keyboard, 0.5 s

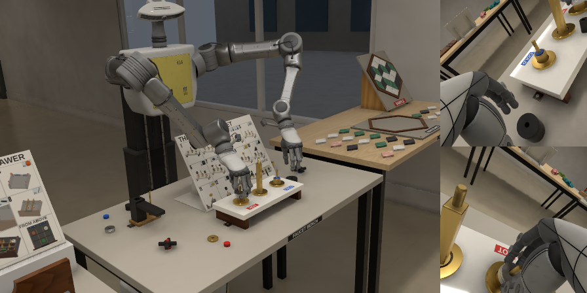R 37 619 1420, 1 100 1, 52 1 -85, 25, tips 15 27 133, 27 68 134, 5 69 135, -11 47 60. L 250 631 1708, 0 100 0, -31 0 95, 61, tips 12 -12 134, 25 -90 135, 7 -90 135, -11 -43 71. Base. Camera 717, -2 30 95, 100 6 0

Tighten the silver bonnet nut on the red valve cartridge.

R> a3 e54 x15
